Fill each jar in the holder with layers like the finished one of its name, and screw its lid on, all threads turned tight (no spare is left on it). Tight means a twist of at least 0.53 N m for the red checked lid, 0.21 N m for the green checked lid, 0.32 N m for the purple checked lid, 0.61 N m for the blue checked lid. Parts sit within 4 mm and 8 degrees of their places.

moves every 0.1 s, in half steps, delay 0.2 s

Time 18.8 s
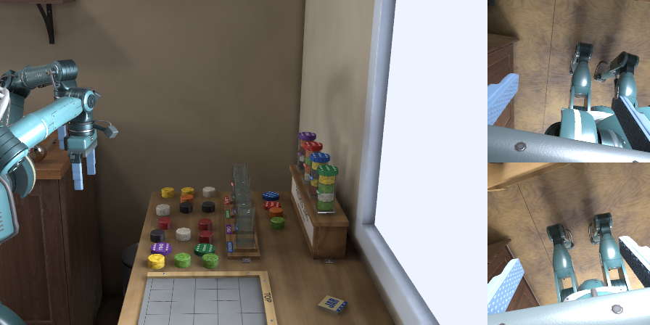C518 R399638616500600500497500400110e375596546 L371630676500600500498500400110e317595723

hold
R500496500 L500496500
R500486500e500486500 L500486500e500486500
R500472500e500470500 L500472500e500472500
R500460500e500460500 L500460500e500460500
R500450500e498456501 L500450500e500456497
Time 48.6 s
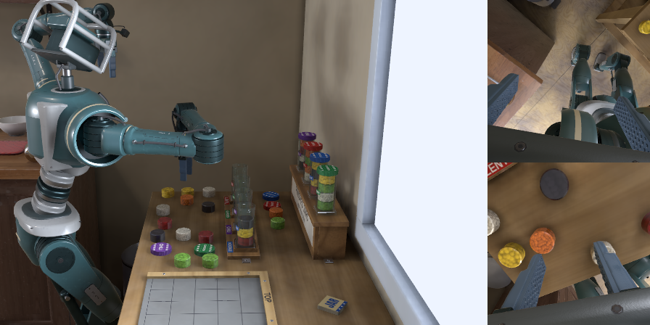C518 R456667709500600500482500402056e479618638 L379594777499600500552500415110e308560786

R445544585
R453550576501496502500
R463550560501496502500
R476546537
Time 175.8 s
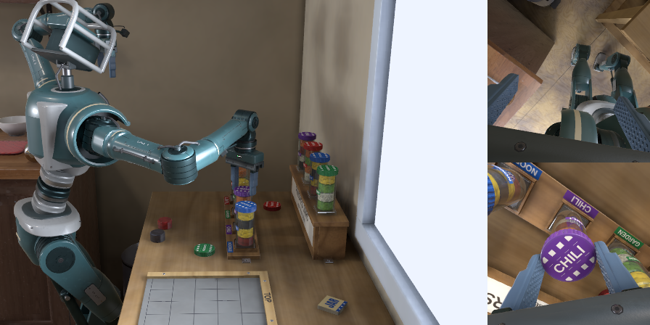C518 R505662660499600500425500566058e463620599 L379594777499600500552500415110e308560787

R502500499501598502500
R499500498500598500500
R499502498500598500500
R500502500501600502500
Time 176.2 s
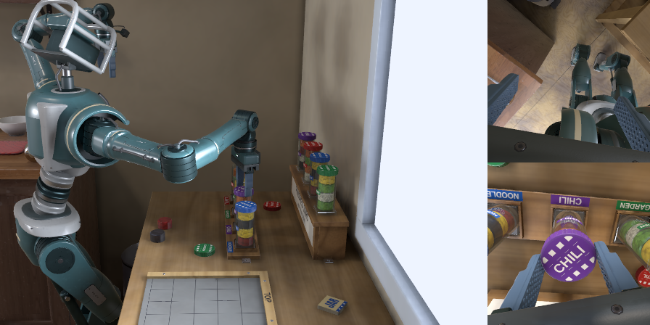C518 R505662660500600500474500596058e463619599 L379594777500600500552500415110e309560786

R500500500501600502500
R500500500501598502500
R500500500501598502500
R500500500501600502500
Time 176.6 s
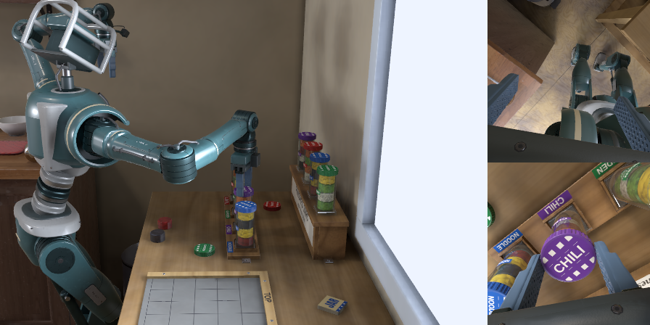C518 R505662660500600500543500590058e462619599 L379594777499600500552500415110e309560786

R498502501501598502500
R498500501501582502500
R498500501501562502500
R500500500501538502500
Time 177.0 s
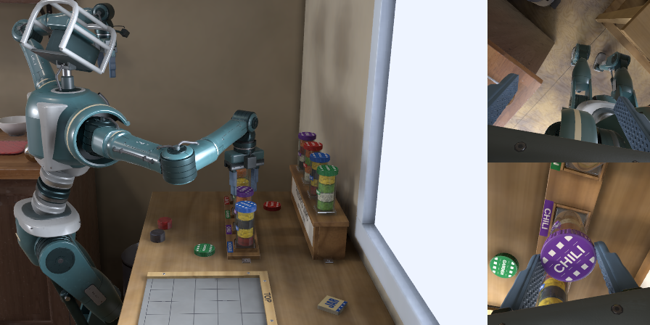C518 R504662660500600500591500541058e462620599 L379594777499600500552500415110e309560786

hold
R500500500500508500500
hold
hold
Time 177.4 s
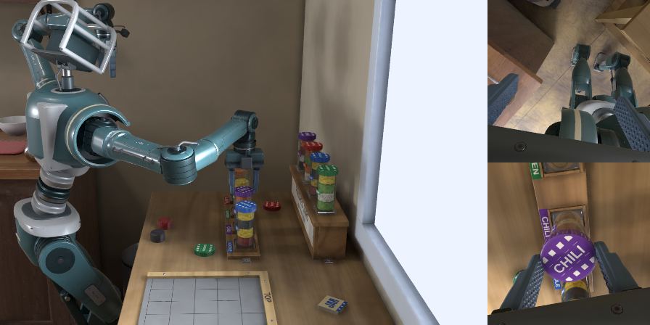C518 R504662660500600500599500515058e462620599 L379594777499600500552500415110e309560786

R500500500500506500514
hold
hold
hold
hold
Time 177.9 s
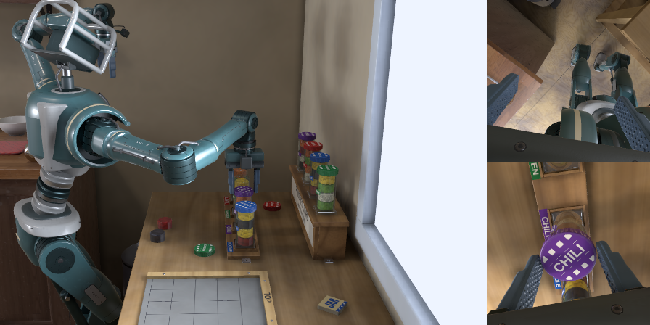C518 R504662660500600500599500514066e462620599 L379594777499600500552500415110e309560786

R499486498500496500500
R497466497500488500500
R492448491500468500500
R483442483500446500500
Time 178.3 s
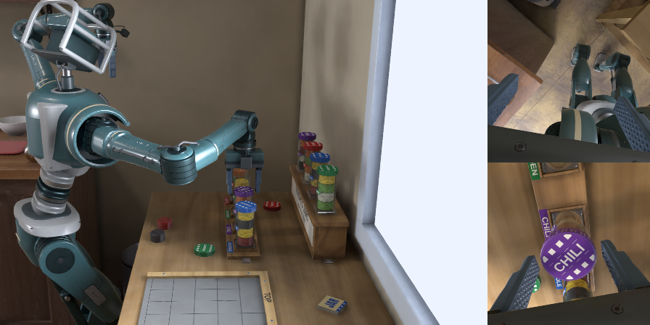C518 R504661660500600500599500514072e462620599 L379594777499600500552500415110e309560786

R472454468500432500500
R461474454500428500500
R456496445500426500500
R453512445500426500500
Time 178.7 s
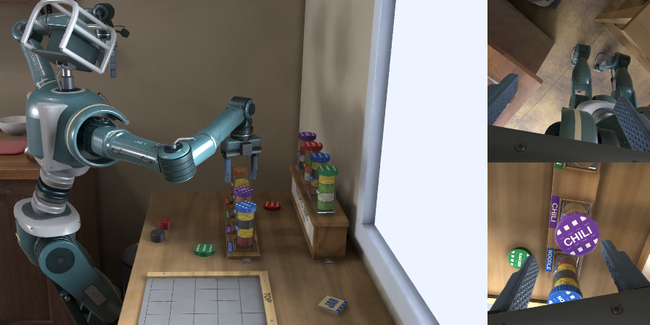C518 R501650656500600500589500546072e461617597 L379594777499600500552500415110e309560786

R456526448500426500500
R457534450500424500500
R458540451500424500500
R461542454500426500500e436490462
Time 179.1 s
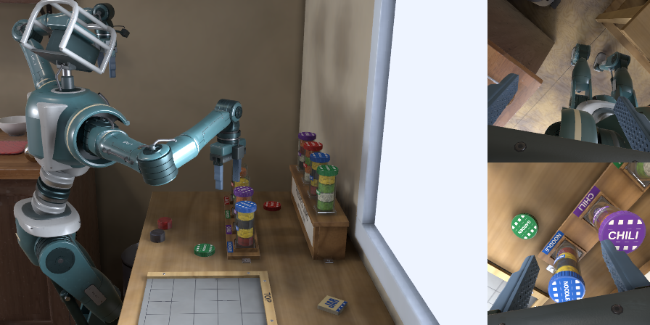C518 R492652645500600500553500585072e449616586 L379594777499600500552500415110e309560786

R463548458500426500500e440496466
R469554461502426499500
R472560466500424497500
R475564472499424498500
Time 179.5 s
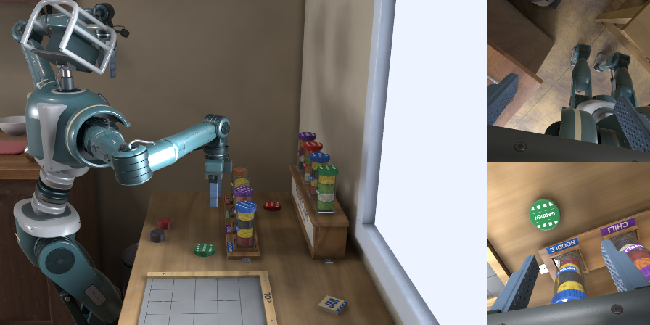C518 R483661635499600500502500600072e435614578 L379594777499600500552500415110e309560786

R481566479500426500500
R486568483500426500500
R490566488500432500500
R494558492500440497500
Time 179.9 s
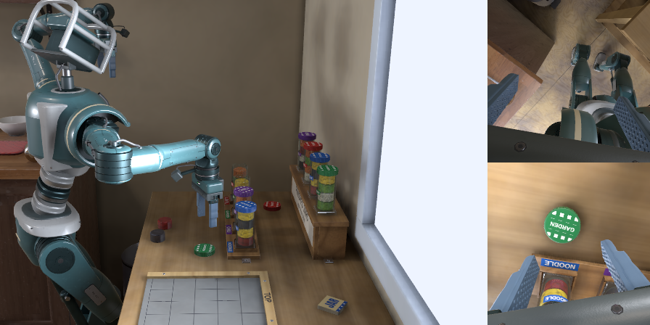C518 R478674629500600500450500587072e427611575 L379594777499600500552500415110e309560786

R497546497500458497500
R499534498500474500500
R500520500500488500500
R500506500500496500500
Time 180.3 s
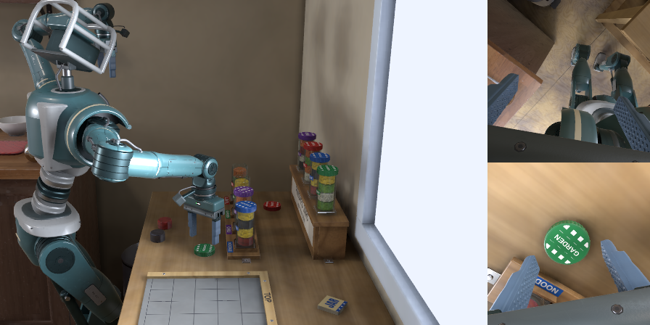C518 R477686627500600500419500558072e426610575 L379594777500600500552500415110e309560786

hold
hold
hold
hold
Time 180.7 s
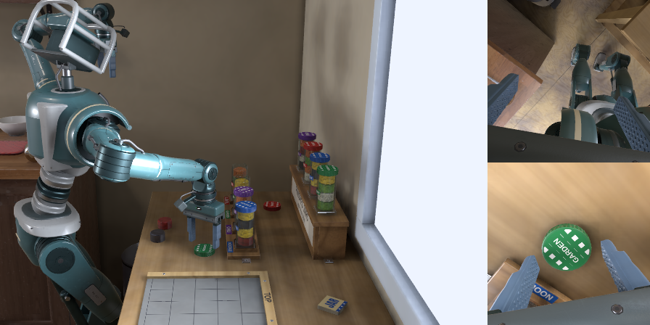C518 R476689627500600500416500554072e427610575 L379594777500600500552500415110e309560786

R502512499
R503524497
R503528497
R502524499
R500514500
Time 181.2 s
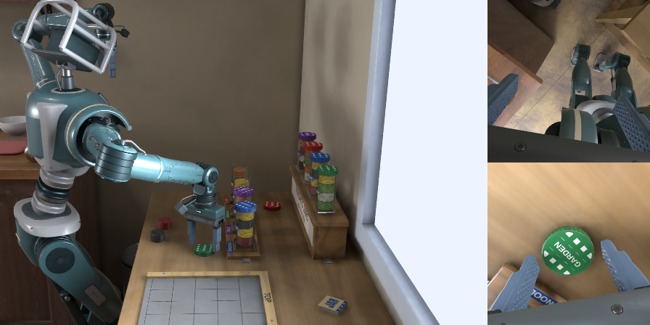C518 R477692626500600500416500554072e428610575 L379594777499600500552500415110e309560786

hold
R500500500
hold
R500500500500500500460
R500500500500500500460
R500500500500500500460
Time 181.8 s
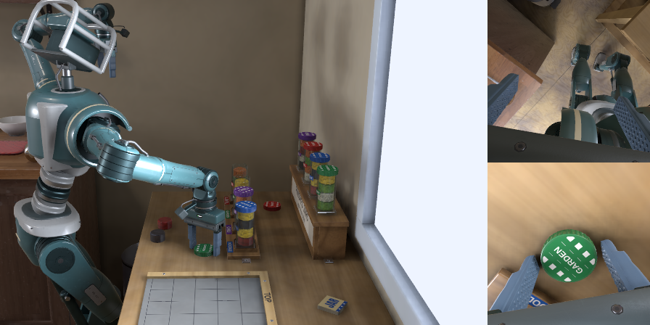C518 R477694626500600500416500554072e429611576 L379594777499600500552500415110e309560786

R500500500500500500460
R500496500500500500490
R500478500500500500490
R501456502500498500490e485504494
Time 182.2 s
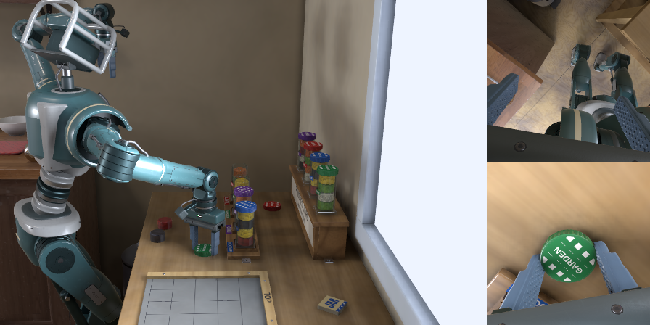C518 R477694626500600500416500554058e429611576 L379594777499600500552500415110e309560786

R502430506500486497500
R506414513499472496500
R508406519498452494500
R511408530498436494500
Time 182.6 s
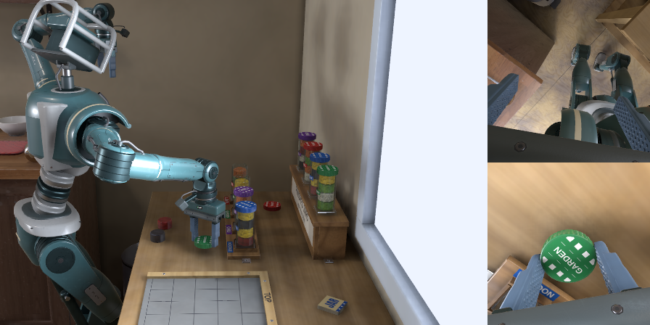C518 R477686627501600500414500550057e427611575 L379594777499600500552500415110e308560787

R515414542495428494500
R521422552495426494500
R524430562495426494500
R528438570494426492500
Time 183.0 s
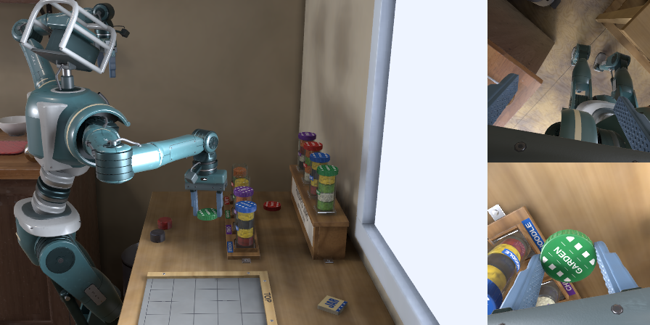C518 R480666633505600500401505511057e429612575 L379594777499600500552500415110e308560787

R531450577492426491500
R533460583491426492500
R534470588492428493500
R536476589491428492500
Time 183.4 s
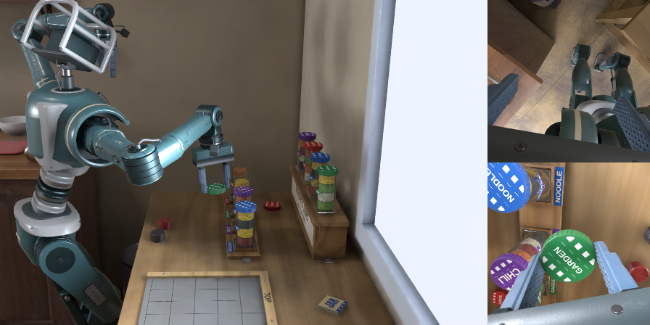C518 R485653647510599499410509458057e445615583 L379594777500600500552500415110e308560787

R536482589491428492500e571502576 Le500502500
R536486589488428492500e565498578
R536490589488428492500e558496582
R534498591487430493500e551500580
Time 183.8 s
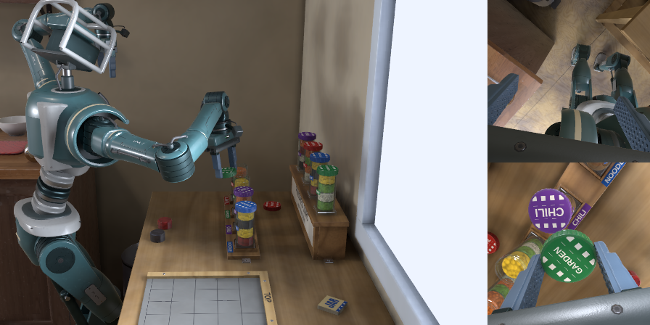C518 R493648666515599499443508418057e462617599 L379594777500600500552500415110e308560787

R531510580489446493500
R525520567493464495500
R517528543497482497500
R509528521
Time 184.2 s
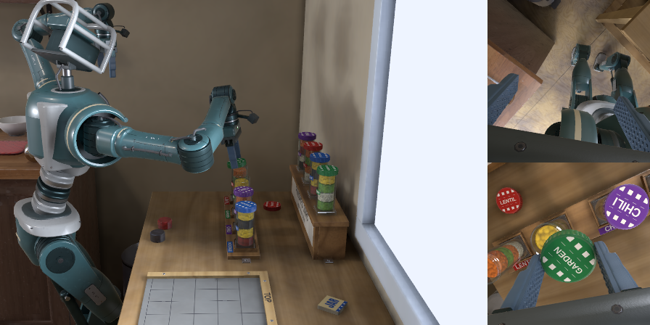C518 R500648684520598499488501401057e473616615 L379594777499600500552500415110e308560787

R502520506
hold
hold
hold
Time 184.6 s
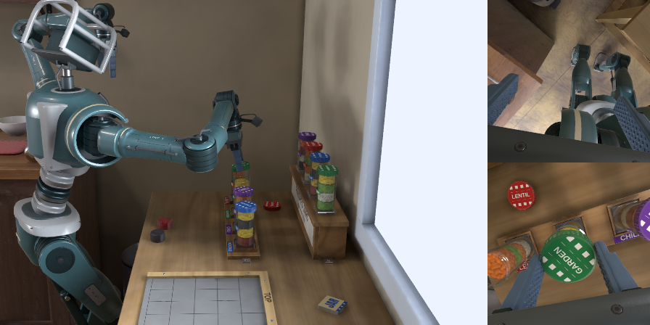C518 R502653690521598499496500400057e475618620 L379594777499600500552500415110e309560787

R501516502
R501532502
R500534500
R502522499
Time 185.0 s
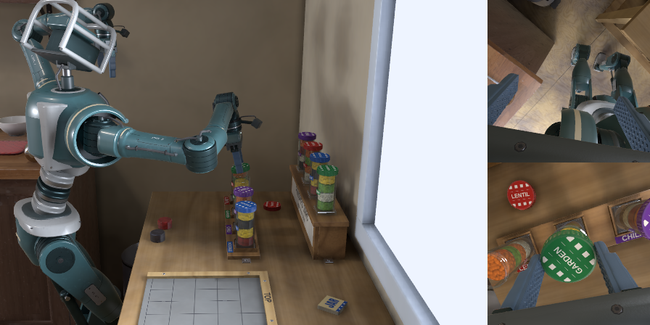C518 R502655691521598499496500400057e475619620 L379594777500600500552500415110e308560787

R506510501500500503500
R510504500499500506500
R507502499500500513500
R503504500502500522500
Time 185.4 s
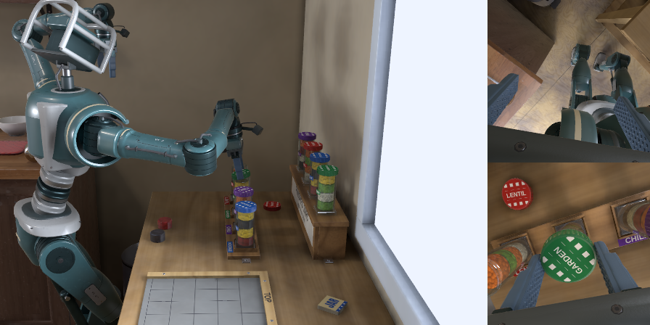C518 R503659691520598499496500400057e474621620 L379594777500600500552500415110e308560787

R500504500501500527500
R498504501502500524500
R498502501501500514500
hold
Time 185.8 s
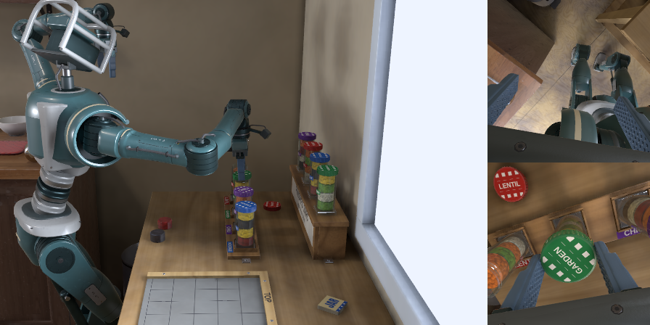C518 R503660690504600500495500400057e475621622 L379594777500600500552500415110e308560787

R500500500
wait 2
R500506500
R500510500500508500500
R500508500498546501500
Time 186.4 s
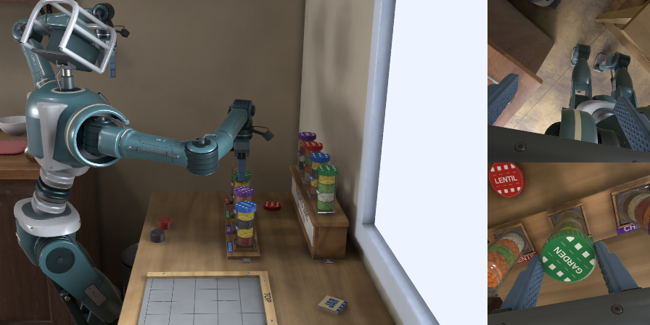C518 R503660690500600500495500400057e476621622 L379594777499600500552500415110e308560787

R501504502501586502500
R501502502503608500500
R501502502503614500500
R501504502503614500500
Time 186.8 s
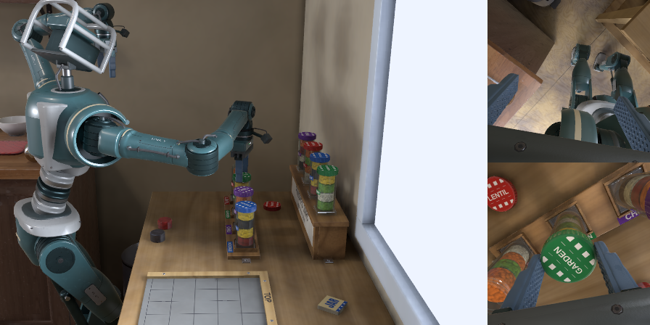C518 R503661690500600499465499406057e476622623 L379594777500600500552500415110e308560787

R501504502503614500500
R501502502502614499500e499496496
R501502502500614500500
R501504502501614502500
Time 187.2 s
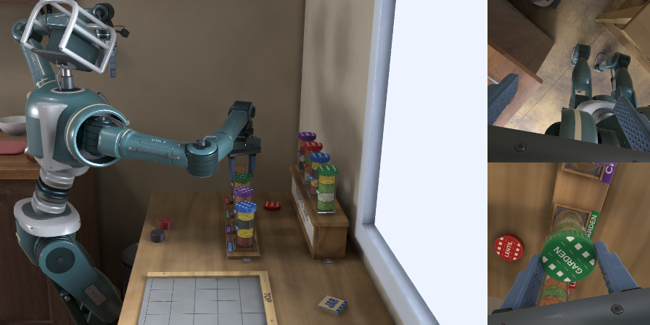C518 R503662690499600500408499461057e476623623 L379594777500600500552500415110e308560787

R501504502502614499500
R500504500500614500500
R501504502501614502500
R501504502501614502500
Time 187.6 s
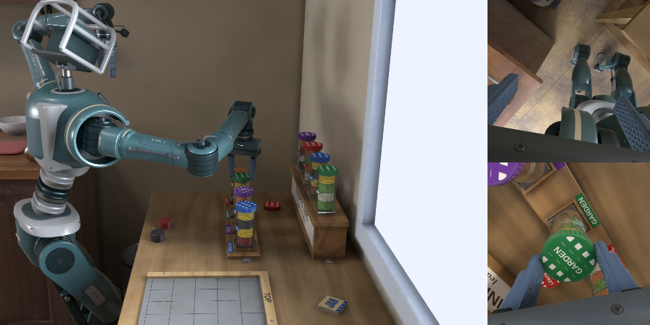C518 R503662690500600500409500541057e476623623 L379594777500600500552500415110e309560786

R501504502501614502500
R500504500501614502500
R500504500503614500500
R500504500503614500500
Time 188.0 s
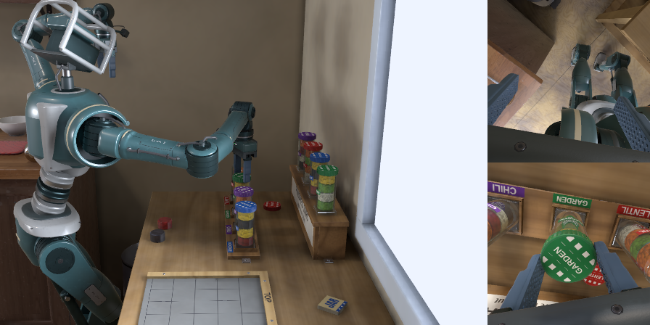C518 R503662690500600499467501595057e476624623 L379594777500600500552500415110e309560786

R501504502501616502500
R501504502501614502500
R501504502503606500500
R501504502503568500500
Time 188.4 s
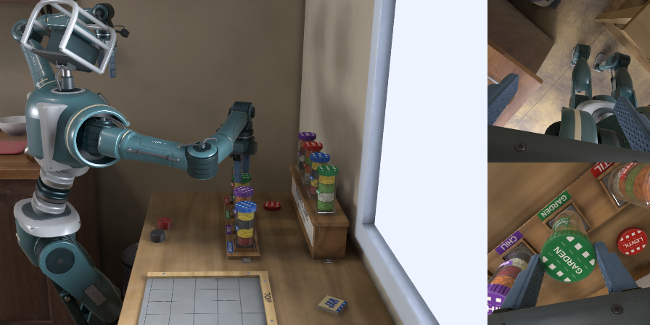C518 R503662690500600499547501588057e476624623 L379594777500600500552500415110e309560786

R501502502503528500500
hold
hold
R501502502502500499510
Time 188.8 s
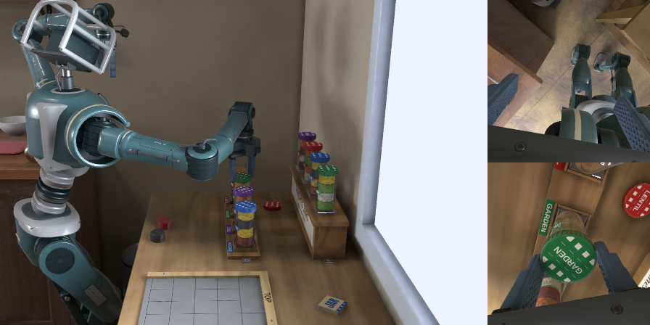C518 R503662690499600499584501554057e476625623 L379594777500600500552500415110e309560786

hold
hold
hold
R499500498500492500500
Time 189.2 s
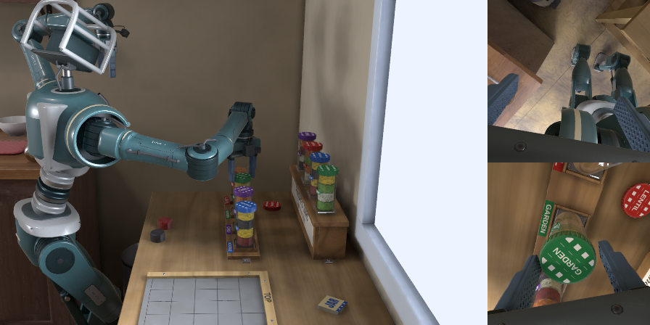C518 R503662691500600500584500554067e476625623 L379594777499600500552500415110e309560786

R500500500500456500500
R500500500500416500500e500488497
R500500500499394498500
R502500499499390498500
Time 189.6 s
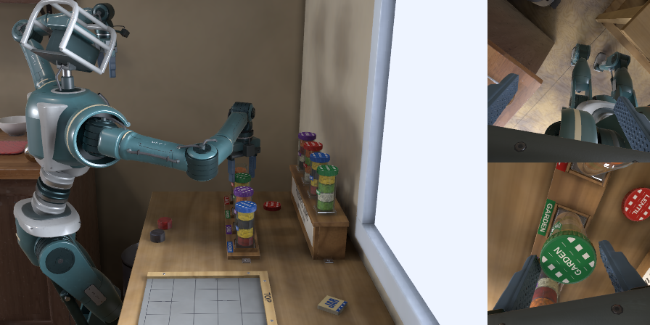C518 R503662691500600500577500564067e475625623 L379594777499600500552500415110e309560786

R500500500500388500500
R500500500500388500500
R500500500500390500500
R500500500500390497500
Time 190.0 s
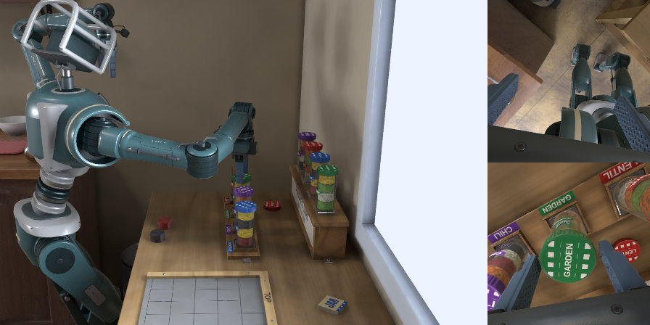C518 R503662690499600500510500599067e475624623 L379594777499600500552500415110e309560786

R500500500500390497500
R500500500500396500500
R500500500500432500500
hold
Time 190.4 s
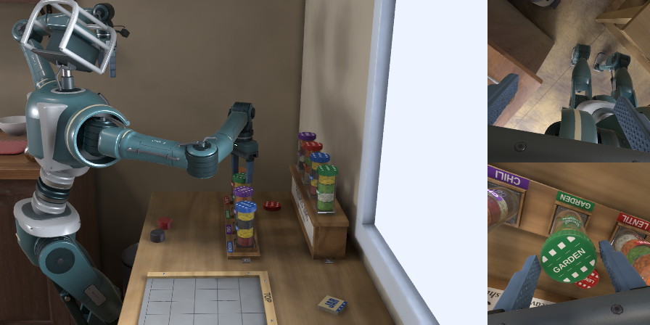C518 R503662690500600500436500577067e475623623 L379594777499600500552500415110e309560786

hold
hold
R500500500500500500460
R500500500500500500460
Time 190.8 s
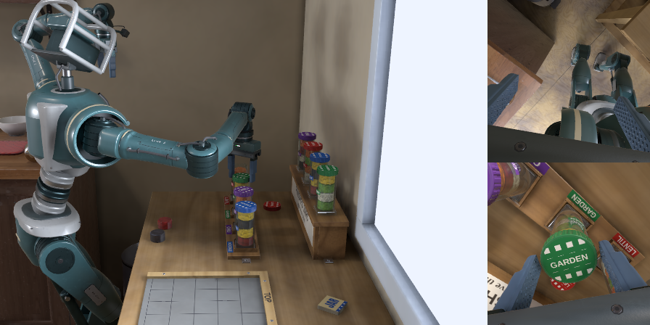C518 R503662690500600500416500555067e475623623 L379594777499600500552500415110e309560786

R500500500500500500460
R500500500500500500490
R500500500500500500490
R500500500500500500490
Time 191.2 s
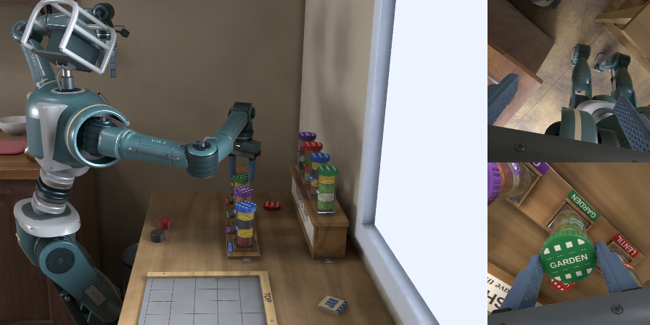C518 R503662690500600500416500555058e475623623 L379594777499600500552500415110e309560786

R500500500500524500500
R500500500500568500500
R500500500500600503500
R500502500501612502500
R500502500501614502500
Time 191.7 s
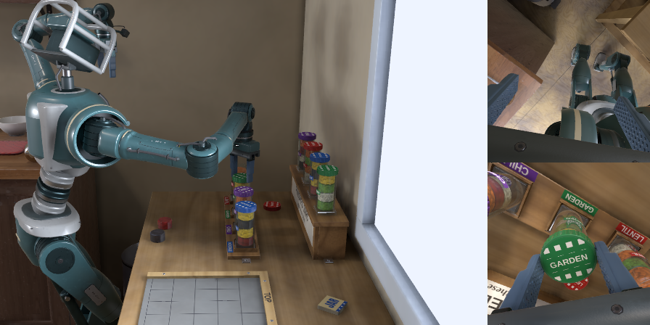C518 R503662690500600500437500578058e475624623 L379594777499600500552500415110e309560786

R500502500501612502500
R501502502501612502500e500498500
R501502502501614502500
R500502500501614502500
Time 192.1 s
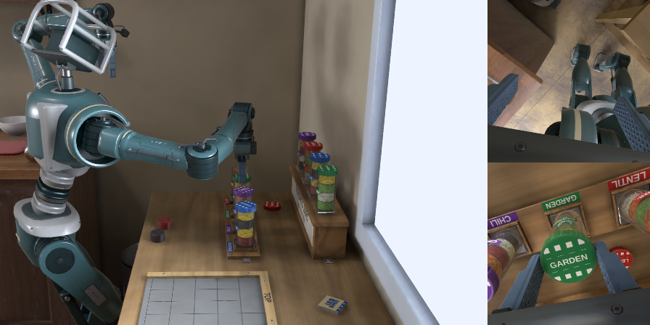C518 R503663690500600499512501599058e475625623 L379594777500600500552500415110e309560786

R500502500503612500500
R500502500503600500500
R501502502503578500500
R501500502503552500500
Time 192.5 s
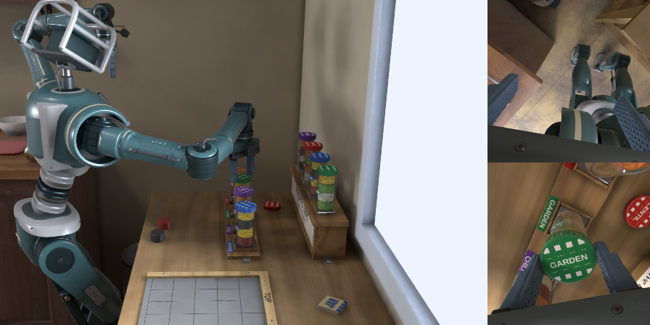C518 R503663690500600499580501560058e475625623 L379594777499600500552500415110e309560787

hold
hold
hold
R503500503502504499514
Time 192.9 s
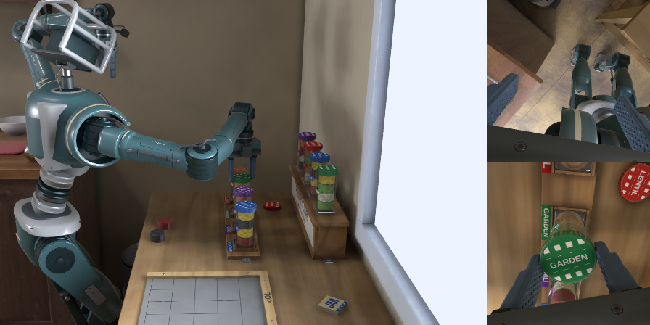C518 R503663690499600499594501534058e475625623 L379594777500600500552500415110e309560787

hold
hold
hold
R499488498
R499466498e502482499
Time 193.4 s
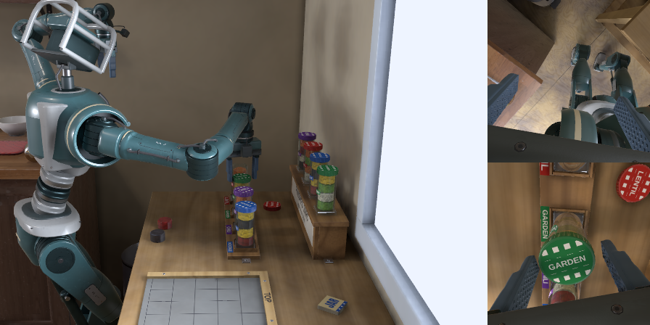C518 R503663691500600500595500533072e475625623 L379594777499600500552500415110e309560787

R505452503500498500500e505466506
R513452510500494500500e508460517
R518464516500478500500e509460521
R519480518500454500500e508472519
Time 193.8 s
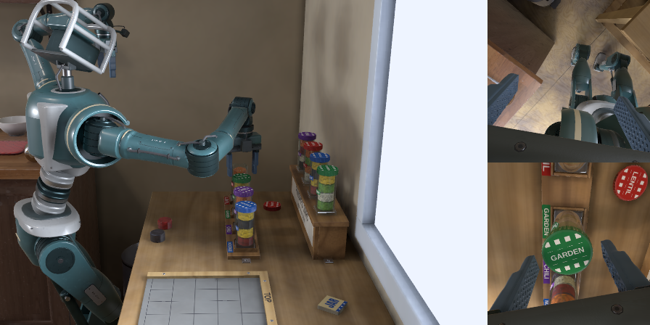C518 R504657691500600500594500533072e476622624 L379594777499600500552500415110e309560787

R521488517500434500500
R521494517500424500500
R522496518499422498500
R522498518500424497500
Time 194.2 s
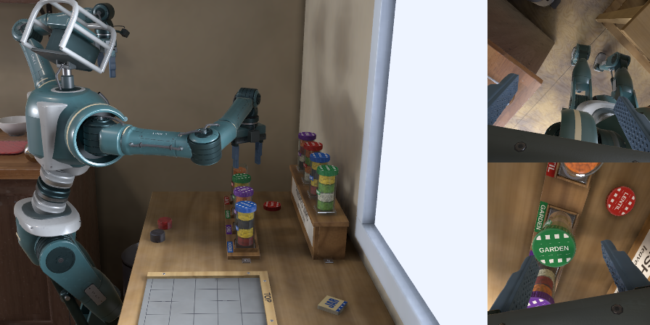C518 R508652694499600500581501559072e477616628 L379594777499600500552500415110e308560787

R522498518502424499500
R522500518500422500500
R522502518499422498500
R522502518500422497500
